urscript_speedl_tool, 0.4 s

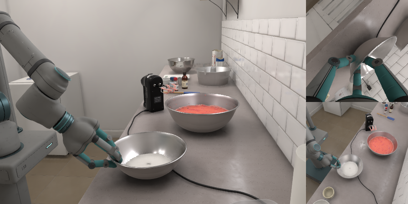R -135 393 723, 66 73 19, 70 -69 21, 3, tips 0 -14 179, 8 6 179, -8 5 179. Camera 451, -1 28 96, 100 5 0

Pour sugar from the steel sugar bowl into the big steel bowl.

speedl(in_tool([0.000, 0.002, -0.001, 0.00, 0.00, 0.00]), a=5)
rq_move(232)
set_thumb([0.000, 0.034, -0.024])
set_index([-0.042, -0.023, -0.037])
set_middle([0.039, -0.023, -0.036])
